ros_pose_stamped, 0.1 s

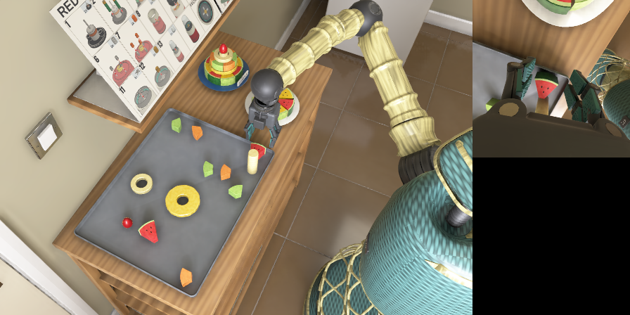R 571 -234 928, -1 -1 -100, -99 16 0, 65. Camera 481 570 2036, 11 -53 -84, -97 -22 1
pose: {position: {x: 0.5712, y: -0.2345, z: 0.9277}, orientation: {x: 0.648, y: -0.762, z: 0.001, w: 0.005}}
gripper: {position: 0.0654}

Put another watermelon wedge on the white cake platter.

pose: {position: {x: 0.5733, y: -0.2345, z: 0.9254}, orientation: {x: 0.647, y: -0.762, z: 0.001, w: 0.004}}
